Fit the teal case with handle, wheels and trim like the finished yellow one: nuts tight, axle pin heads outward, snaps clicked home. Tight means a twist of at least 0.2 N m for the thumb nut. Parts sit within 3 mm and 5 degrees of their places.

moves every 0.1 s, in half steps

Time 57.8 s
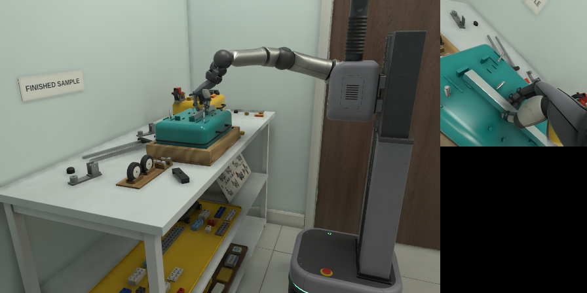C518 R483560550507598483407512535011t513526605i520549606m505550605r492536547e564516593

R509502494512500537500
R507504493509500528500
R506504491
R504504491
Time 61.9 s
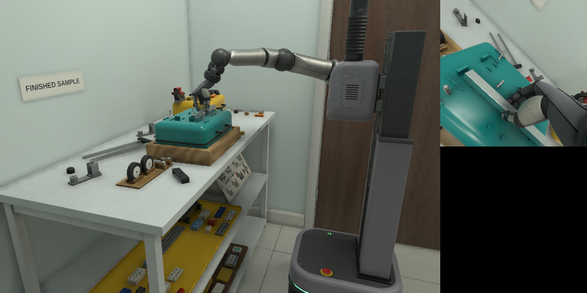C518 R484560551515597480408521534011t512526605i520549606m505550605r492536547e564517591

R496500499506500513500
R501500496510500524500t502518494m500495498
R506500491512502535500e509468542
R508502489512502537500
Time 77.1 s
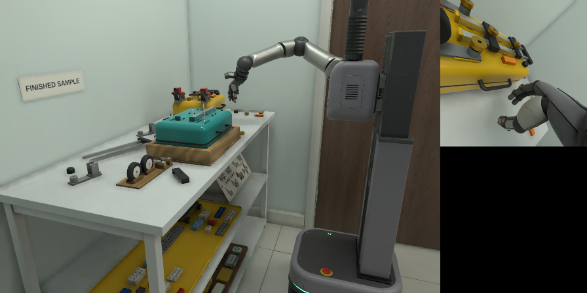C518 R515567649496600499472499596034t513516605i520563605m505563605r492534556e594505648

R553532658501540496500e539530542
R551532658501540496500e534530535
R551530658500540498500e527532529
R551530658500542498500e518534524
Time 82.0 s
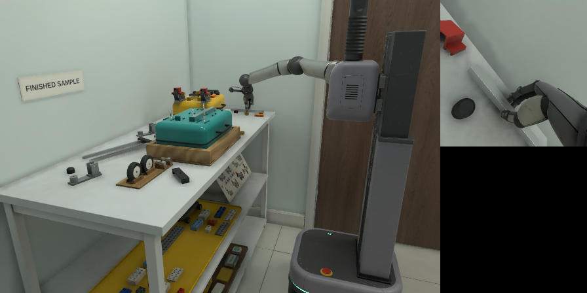C518 R536593714501600500529500596011t513527604i520551605m505550606r492534553e594528656

Rr500500498
Rr500500498
Rr500500498
hold
Rt501517494r500500498
hold
R500484498
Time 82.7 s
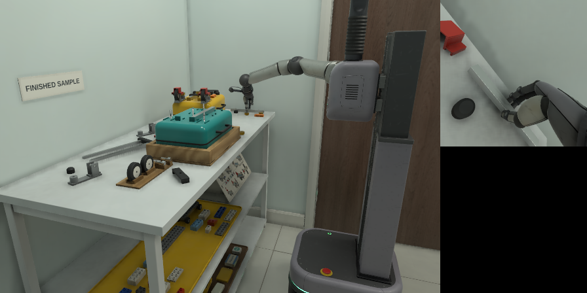C518 R536593714501600500529500596011t513527604i520551605m505550606r492534549e594528656

R500460498r500501498
R502428498
R502396498e518458503
R502376498e514454501
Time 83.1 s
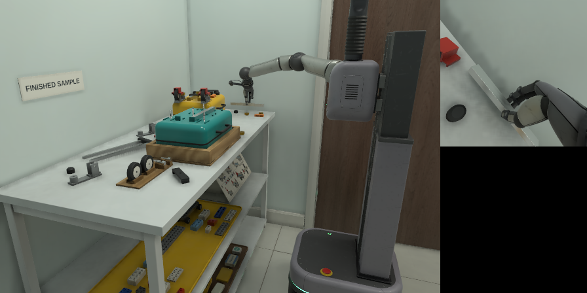C518 R536584714501600500529500596011t513527604i520551605m505550606r492535547e595523656

R502366498r500501499e511454496
R501364496
R501366496
R501378496
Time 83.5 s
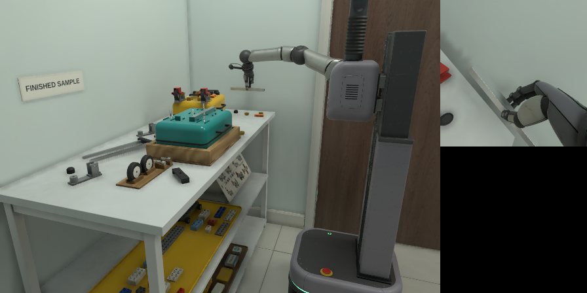C518 R536559714500600500529500596011t513527604i520551605m505550606r492536547e597515655

R501402496
R503432496
R501462496
R502482498
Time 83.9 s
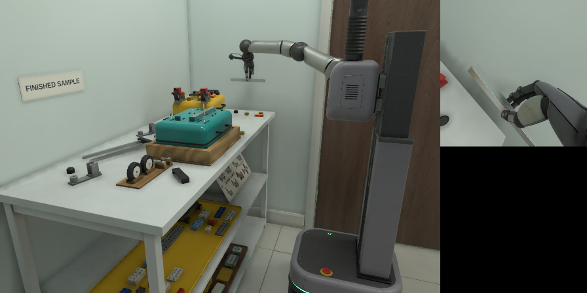C518 R537548714501600500529500596011t513527604i520551605m505550606r492536546e595511652

hold
hold
Rt501516495m500489495
hold
B502505500
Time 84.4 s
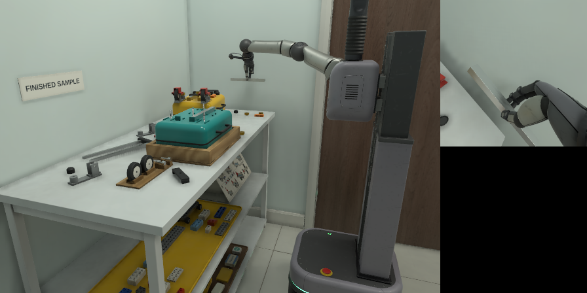C518 R537548714501600500529500596011t513527605i520551605m506550606r492536546e595511652

B506515500
B511526500
B515536500
B518544500
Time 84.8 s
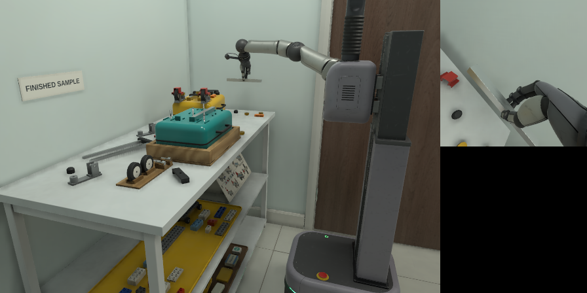C518 R529548706500600500529500596011t513527605i520551605m506550606r492536546e588511644

B521550499
B523555499
B524559500
B525562500
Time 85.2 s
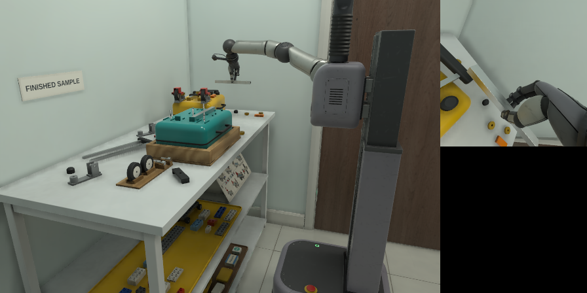C518 R515548690501600500530500596011t513527605i520551605m506550606r492536546e571511625

B525561500
B524559500
B522554500
B520549499
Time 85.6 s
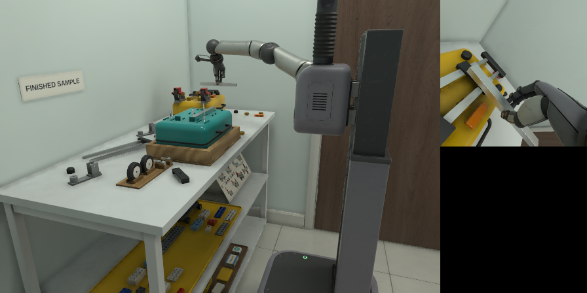C518 R494548666501600500530500596011t513527605i520551605m506550606r492536546e552511604

B517541500
B514533500
B510523500
B505513500
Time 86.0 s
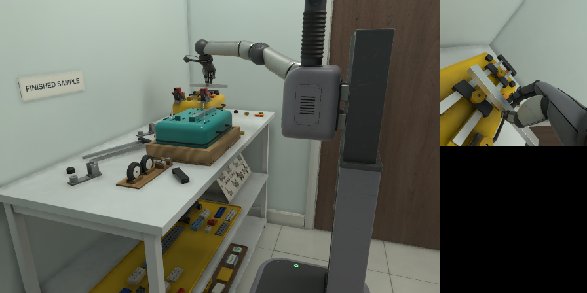C518 R483548655501600500530499596011t513527605i520551605m506550606r492536546e541511592

hold
hold
hold
hold
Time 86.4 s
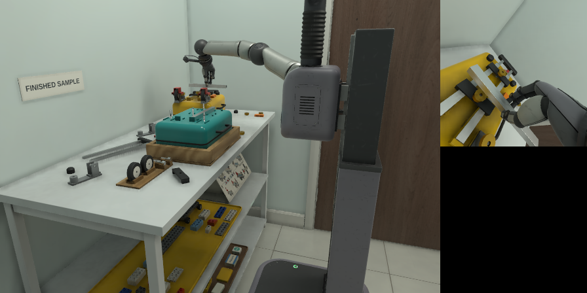C518 R483548654500600500530500596011t513527605i520551605m506550606r492536546e541511591

hold
hold
hold
R499486473500488500500t502517494m498489494
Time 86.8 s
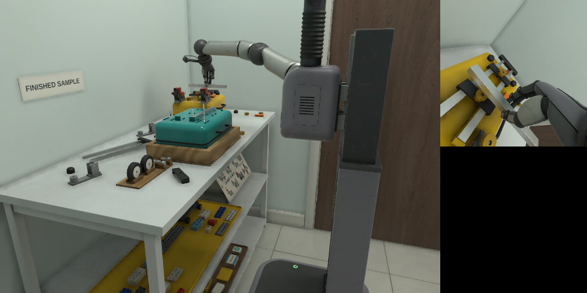C518 R482548654501600500530500596011t513527605i520551605m506550606r492536546e541511591

R496474444500476500500
R491460401500456500500
R490456366500442500500e592454521
R486464341500430500500e588466518
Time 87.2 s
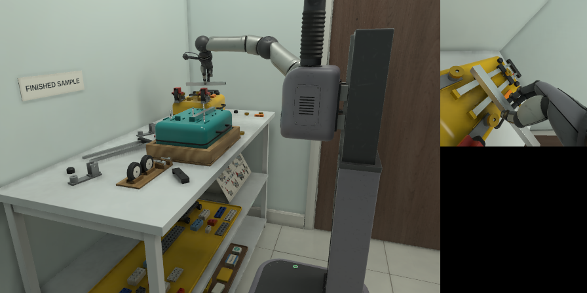C518 R481544644501600500514500599011t514526605i520551605m505549605r492536546e551504594

R484480328500424500500e576480516
R483498322500420500500e561490513
R483510322500418500500t500517494e543496510
R483520322498420500500e527498507
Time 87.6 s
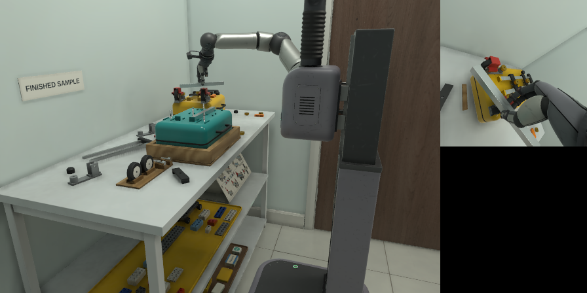C518 R478542613500600502466499594011t514526605i520551605m504549605r492536546e562501596

R483526322498420500500e512500502
R483530322498420500500e498498500
R483532324500420500500e483496493
R482532330500422500500e474494489
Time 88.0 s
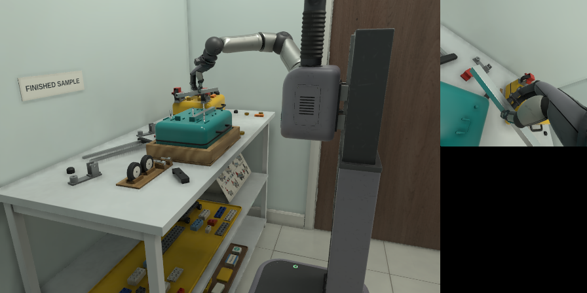C518 R475547584500600502428499569011t514526605i520551605m504549605r492536546e563501596

R484530339500428500500e466494486
R486528363498438500500
R489526392498452500500
R493528428498466500500
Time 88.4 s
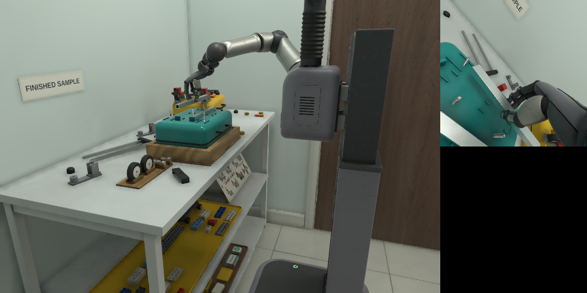C518 R473551563499600502409499542011t514526605i520551605m504549605r492536546e558499593

R496528455498478500500t499517495m500490496
R496522475
R498510487
hold
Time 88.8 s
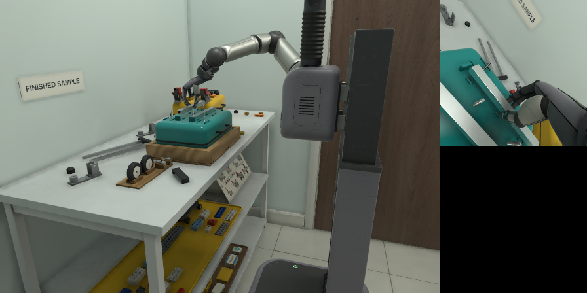C518 R472556555500600501405499530011t513526605i520551605m505549605r492536546e555500593

hold
hold
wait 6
R492506497495498483500
R487512496488496467500
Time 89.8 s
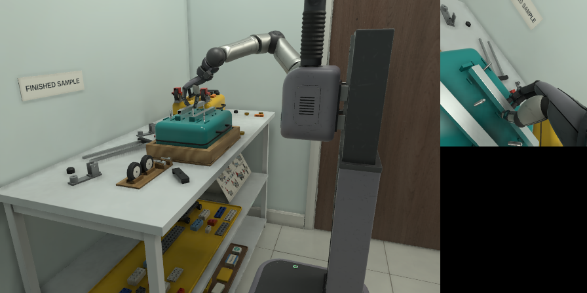C518 R472556555501600500404501530011t513526605i520551605m505549605r492536546e555500593

R487516496485496459500
R491516496484496463500
R497514495490498476500
R499510496
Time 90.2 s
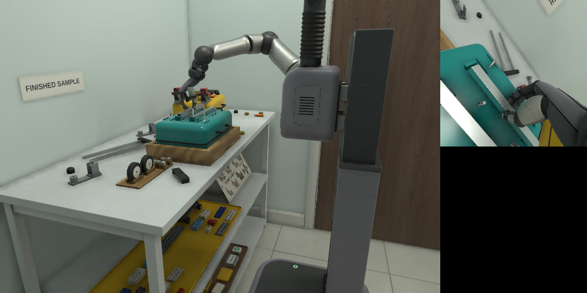C518 R471559555522597492407524527011t513526605i520551605m505549605r492536546e548501590

R501506496499500496500
R498502498
R496500499
R494498501
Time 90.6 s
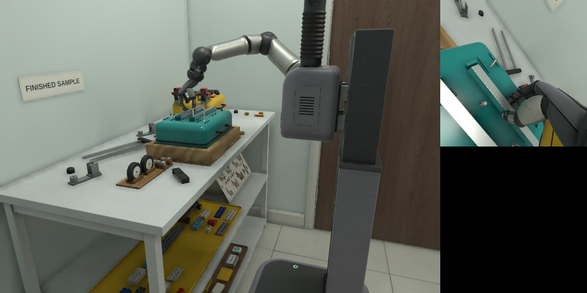C518 R471560554524597492407526526011t513526605i520551605m505549605r492536546e547501590

R492498501e493508503
R494498501502500502500e495508503
R498500500506500513500
R503500496510500526500
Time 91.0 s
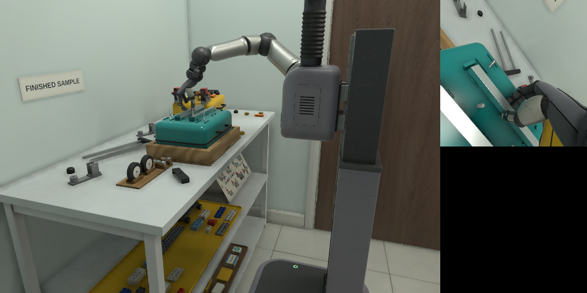C518 R470560555523597493407524527011t513526605i520550605m505549605r492536546e547502590

R507500493512500535500
R510500490512500537500
R508500489510500526500
R504500489
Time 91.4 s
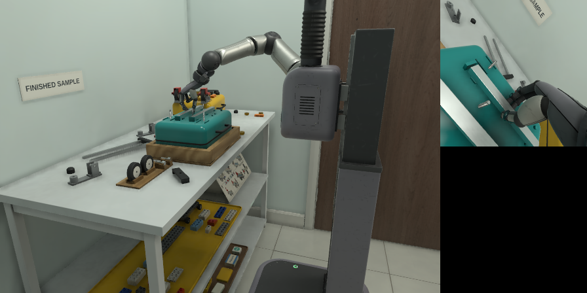C518 R470560554504600499404504528011t513526605i520550605m505549605r492536546e552501592

R502498490
R502500490
hold
hold
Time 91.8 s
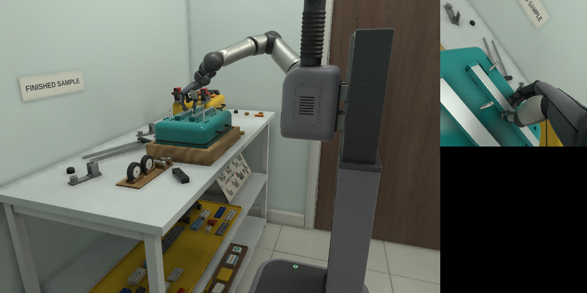C518 R470560553502600500404502528011t513526605i520550605m505549605r492536546e552500592

R503500496
hold
hold
hold
R500498498
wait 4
Rt500509497i499497499m500495497
Rt501500500i500499500m500499500
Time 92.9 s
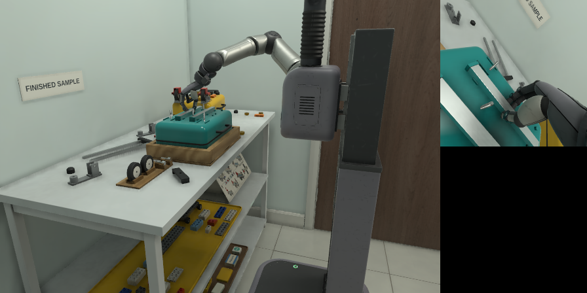C518 R471561553502600500404502528012t513525605i520550605m505549605r492536546e552500592

Rt500499500i500502500m500501500
Rt500498500i500503500m500503500
Rt500497500i500504500m500504500
Rt500494499i500506500m500508499r500499502
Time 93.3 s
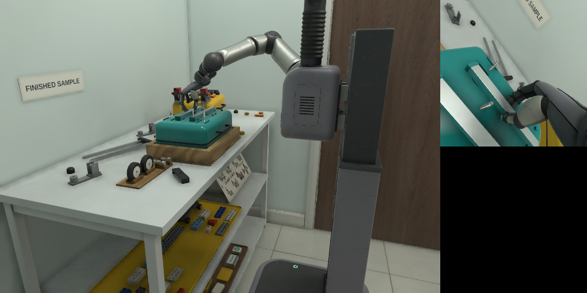C518 R471561553502600500404502528017t513523605i520553605m505552606r492536546e552500592

Rt500496499i500504500m500506500r500499504
Rt500498499r500499504
Rt500501500i500501500r500499505
Rr500499505
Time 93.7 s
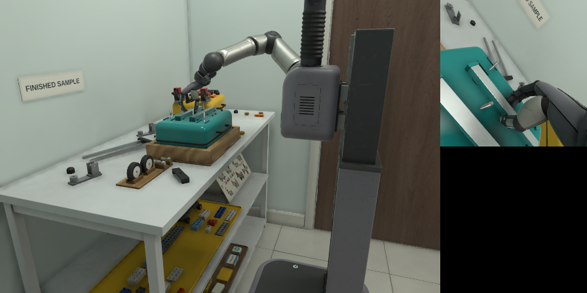C518 R471561553502600500404502528025t513520605i520558605m505558606r492534552e552500592

R500490498t500493500i500508500m500508500
R500474498r500500502
R500460498t500494500r500500501
R500454498
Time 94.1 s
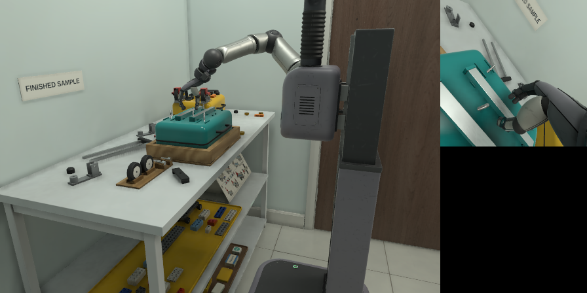C518 R471557553502600500404502528039t513513605i520565605m505566606r492534555e552499591

R501462496
R501476496
hold
hold
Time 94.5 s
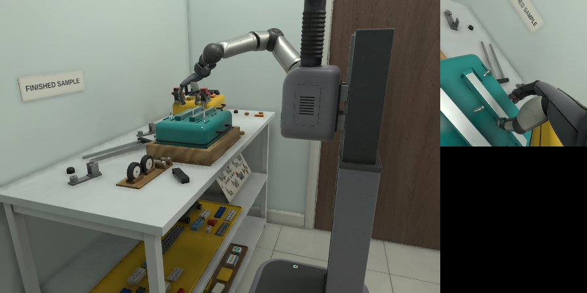C518 R471553553502600500404502528040t513513605i520565605m505566606r492534555e553498591

R500498498
hold
B501499500
B506492500
B515480501
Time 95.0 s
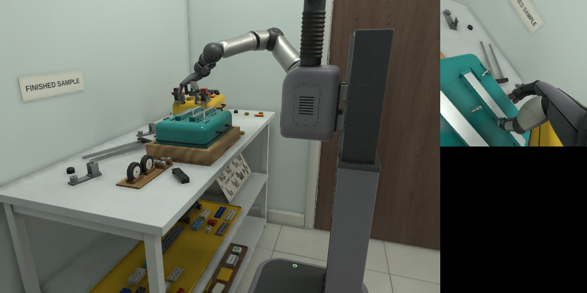C518 R470552554502600500404502528040t513513605i520565605m505566606r492534555e553498592

B523468501
B528462501
B528463501
B522471501
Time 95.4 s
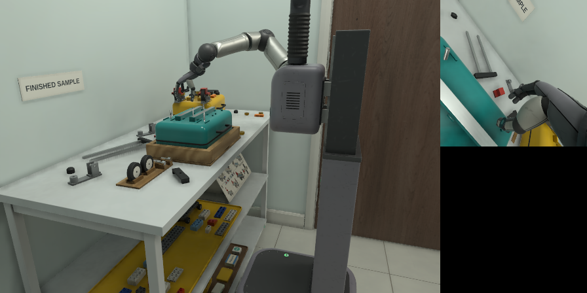C518 R464553575502600500404502527040t513513605i520565605m505566606r492534555e547498610

B512483501
hold
hold
hold
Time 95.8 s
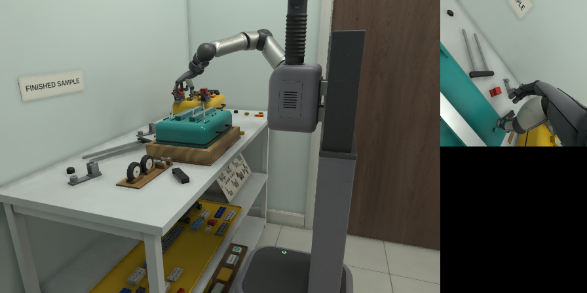C518 R463552576502600500404502527040t513513605i520565605m505566606r492534555e546497615

hold
hold
hold
hold
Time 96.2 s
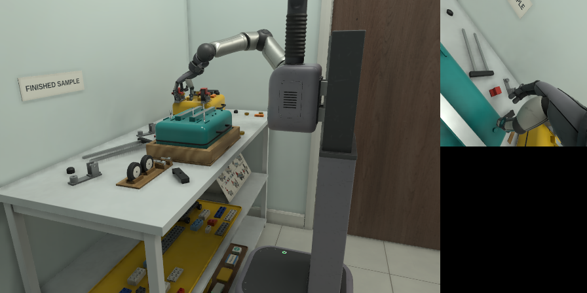C518 R463553577502600500404502527040t513513605i520565605m505566606r492534555e546498615

R485506491500488500500
R468518484498474502500
R442534473496452501500
R421548465494436501500
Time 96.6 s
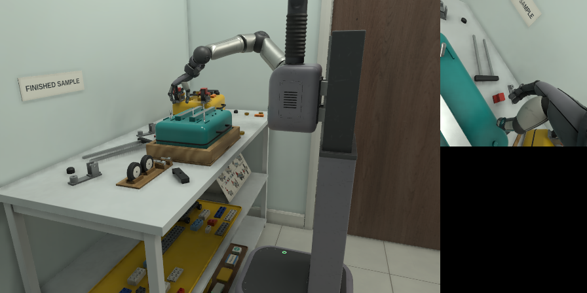C518 R457556574502600499401502510040t513513605i520565605m505566606r492534555e543499615

R402562458492420501500
R392572454491412503500e404590483
R389578451489410502500e394612471
R390578454490412500500e389622449
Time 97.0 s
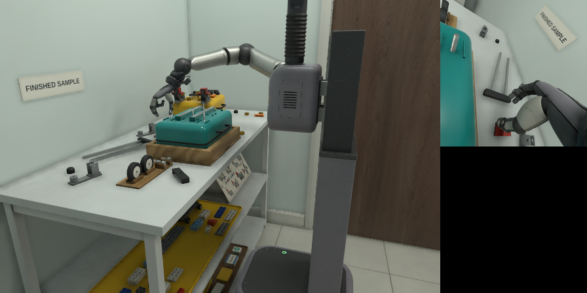C518 R440568567504600496408502462040t513513605i520565605m505566606r492534555e528512612

R402572456490420500500e395616430
R418562461492432501500
R441548469494448501500
R458532476496462501500
